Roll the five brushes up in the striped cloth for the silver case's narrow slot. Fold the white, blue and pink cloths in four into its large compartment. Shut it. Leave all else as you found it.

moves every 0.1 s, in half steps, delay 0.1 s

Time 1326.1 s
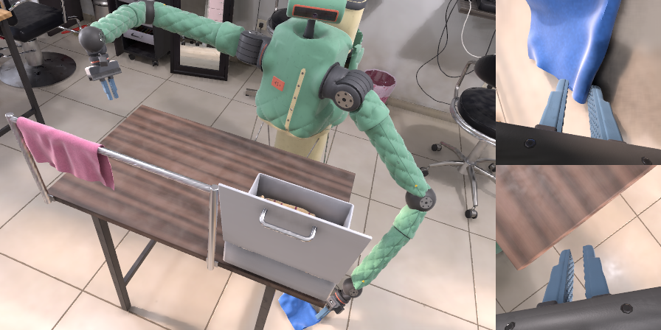C544 R394702541528590468427498431013e402672681 L624908428442575468566566537024e710765495

L498504500512500481500
L500502500510500483500
L500502500510500483500
L500502500510500483500
L500502500510500483500e449466428
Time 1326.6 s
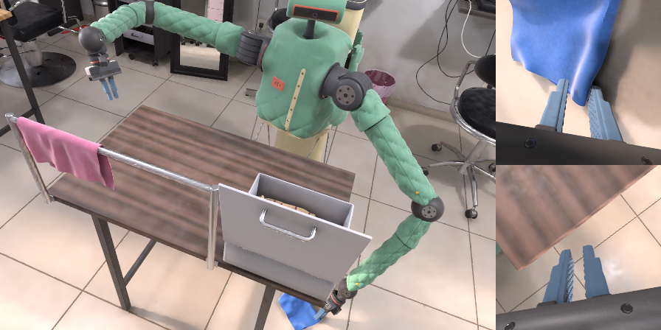C544 R394702541528591468428498431013e402672681 L624909428457587476576550543024e703752472

L502502500510500481500
L502504500512502481500e440470435
L500504500512502481500
L500504502510500481500
L500502500508500483500
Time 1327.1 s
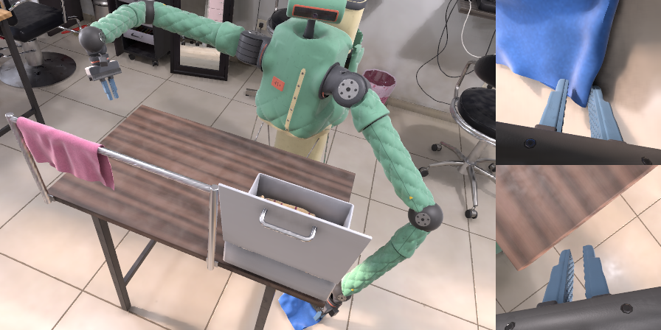C544 R394702541528590468428498431013e402671681 L624910428472595485583532546024e690744456

L500502500507500488500
L500500500504500491500
L502500501
hold
hold
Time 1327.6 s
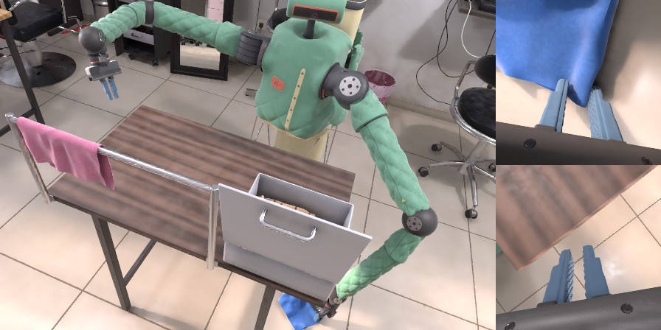C544 R394702541528590468428498431013e402671681 L624911428482598489585521548024e680741448

hold
L497502503505500495500
L499502502507500488500
L498502500509500485500
L502502500507500486500
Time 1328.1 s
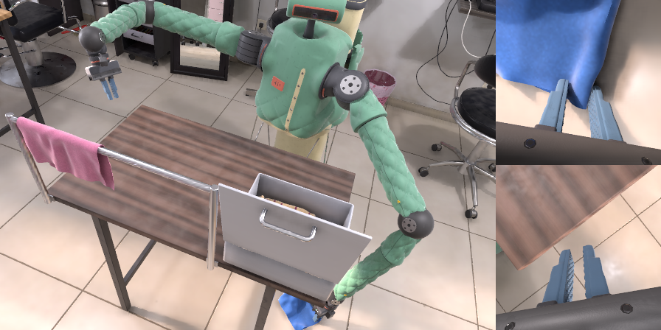C544 R394702541528590468427498431013e402671681 L624911428487599493586515548024e675739444

hold
L502498500501500498500
hold
hold
hold
